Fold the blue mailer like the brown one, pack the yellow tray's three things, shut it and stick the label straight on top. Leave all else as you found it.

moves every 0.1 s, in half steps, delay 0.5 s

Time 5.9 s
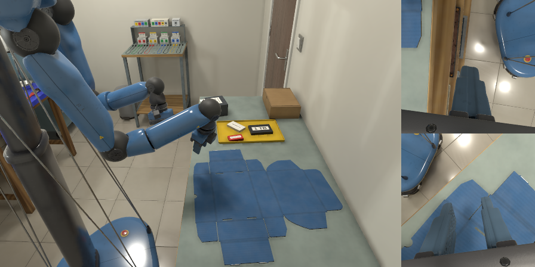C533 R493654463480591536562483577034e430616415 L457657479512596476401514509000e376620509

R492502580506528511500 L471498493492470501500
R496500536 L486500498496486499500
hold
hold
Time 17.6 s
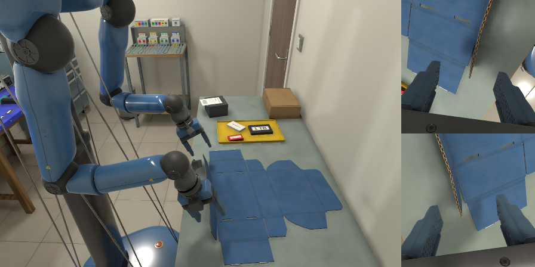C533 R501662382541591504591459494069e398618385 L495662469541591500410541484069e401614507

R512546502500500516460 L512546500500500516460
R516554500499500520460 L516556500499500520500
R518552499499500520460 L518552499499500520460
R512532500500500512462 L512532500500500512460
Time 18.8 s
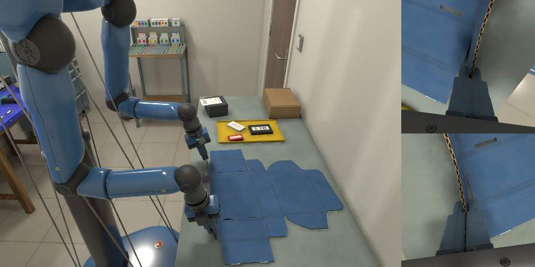C533 R504675380528596502596472493005e407619385 L500674470528596501405528484002e409617500

R534492505484444510500 L535492497512558512500
R535494509486442510500 L537494494512558512500
R535494511488442510500 L536494489511558510500
R532494515488442510500 L534496487511558510500
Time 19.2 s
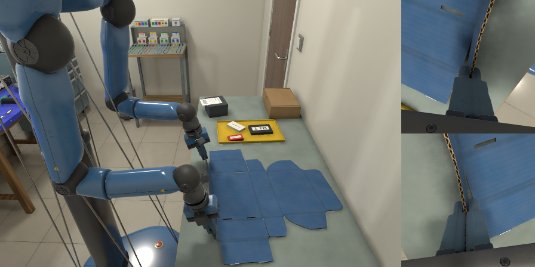C533 R503675380528596502596472493005e407619385 L499674470528596501405528484002e409617500

R529496521490442511500 L531498483508558511500
R529498523490440511500 L529498480509558509500
R524498526491440507500 L528498478507560505500
R520498527493442503500 L524498475508560503500
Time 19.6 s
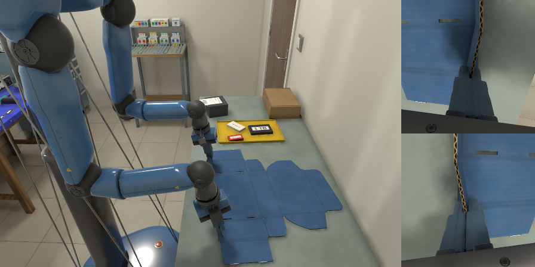C533 R510673381522598501592479533005e418620384 L506673470520598501405519524002e418619495

R516498529494442501500 L518498472508558501500
R514498530494440499500 L515498470506558499500
R509498532494440499500 L511498467506558499500
R505498533494442499500 L509498467508558499500
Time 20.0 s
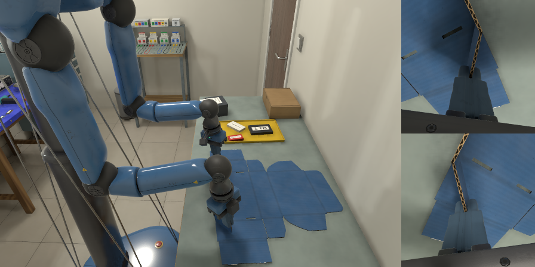C533 R517672385514599500570490571002e429620384 L513672467513599500424510564002e429620491

R503498533494442501500 L505498466508560499500
R499500532494442501500 L503500466506558499500
R495500532494442501500 L499500467506558499500
R491500533494444499500 L495500467506558499500
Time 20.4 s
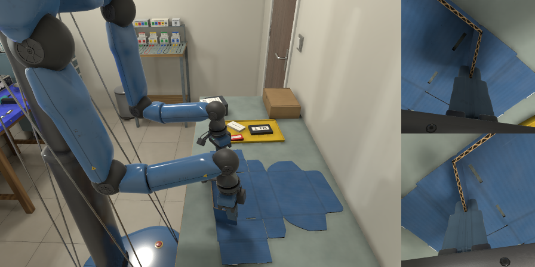C533 R521672391512599500531496595002e434619385 L517672462512599500459505591002e436620489

R487500530492442499500 L491500468506558499500
R486500528492442501500 L488502470508558499500
R482502528494444501500 L484502471508558501500
R480502525494444501500 L482502473506558501500
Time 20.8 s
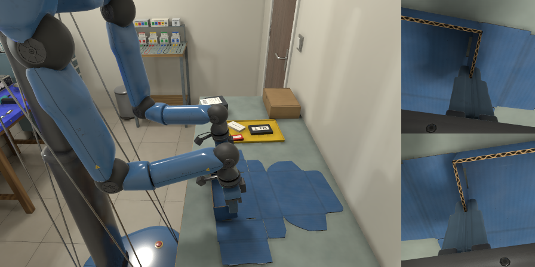C533 R521672397512599501486501599002e435619386 L519672455512599500503499600002e439620487

R476502523492442501500 L478502474506558499500
R473502520492442501500 L475502478508558499500
R471502516492444501500 L472502482508558501500
R472502514492448501500 L474504486506554501500
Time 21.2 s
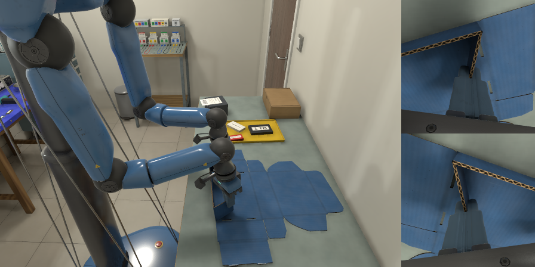C533 R519672404513599501445507583002e434619386 L517672448512599500547494588002e440620486

R483502507496468499500 L483502491504532501500
R498500502498492500500 L496500497502506500500
R515498496502522502500 L514500504498476502500
R528498492505550505500 L526498512495450503500
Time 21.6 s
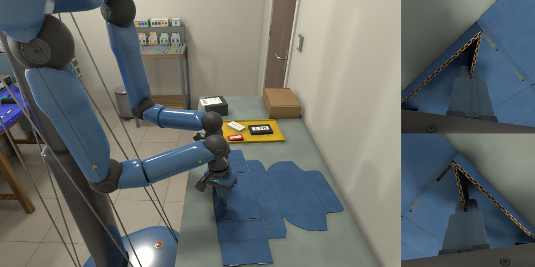C533 R514673409512599501414510550002e430620386 L512672443512599500581490558002e438620486

R533498485507562505500 L532498517493438505500
R531498481505564505500 L529500521493436505500
R528500478505564507500 L527500524495436505500
R524500475505564509500 L522502528497436508500
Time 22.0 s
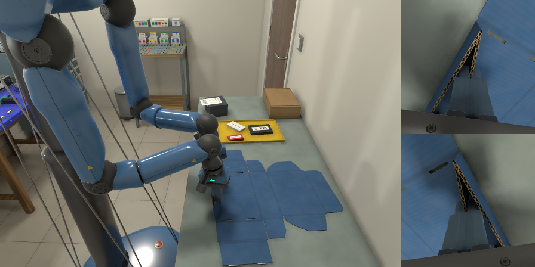C533 R510673410513599501405512528002e427620386 L509673441512599500592489537002e437620487

R520502473503564509500 L520502529497436508500
R519502471503564509500 L515504531497436508500
R515502470501564508500 L511504532499436508500
R511502471501558506500 L508502530499442506500
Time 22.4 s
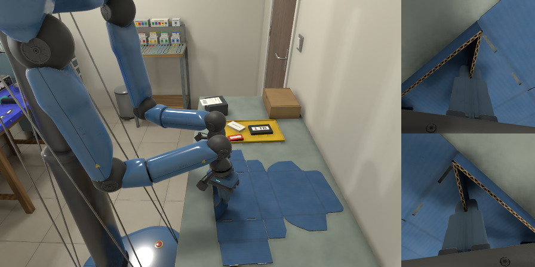C533 R516673407509600501424507565002e434619387 L515673444508600500570494572002e441620485

R505500483500536502500 L505502519500464502500
R501500494500514500500 L501500506
hold
hold
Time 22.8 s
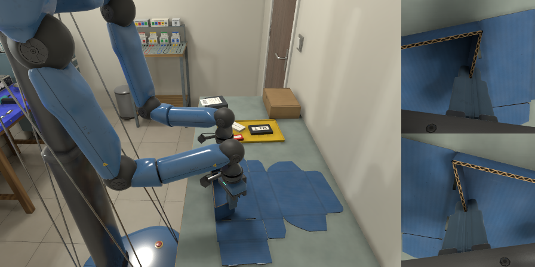C533 R521673401503600501463501593002e441618387 L519673451502600500528500596002e445619484

R498500502500500500518 L500500500500498500518
hold
hold
hold
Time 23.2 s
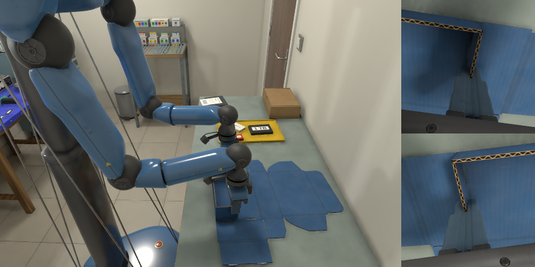C533 R523674397500600500490500600002e444617387 L520673455500600499501501600002e446619485

hold
hold
hold
hold
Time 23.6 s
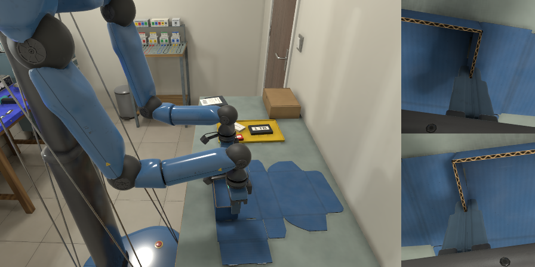C533 R523674397500600500490500600002e443618387 L520673455500600500500500600002e446619485

R500492498500502498500 L500494500500500498500
R499464494500510490500 L503466505500496488500
R504438486501516478500 L512440512499490478500
R529446470502512472500 L534446530500492472500
